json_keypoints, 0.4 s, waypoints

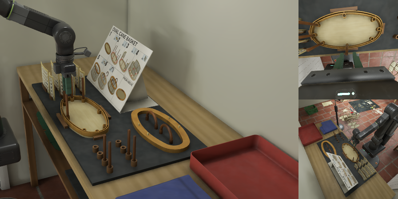R 377 -109 157, 0 0 -100, -3 -100 0, 28. Base. Camera -58 -1510 824, 45 78 -44, 87 -49 4
{"arm": {"points": [376.5, -108.8, 276.9, 377.4, -84.8, 156.9, 376.1, -132.7, 156.9]}, "base": [0.0, 0.0, 0.000]}

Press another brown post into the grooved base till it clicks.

{"arm": {"points": [405.4, -203.7, 310.7, 405.8, -179.6, 190.7, 404.5, -227.5, 190.7]}, "base": [-0.1, 0.2, 0.000]}
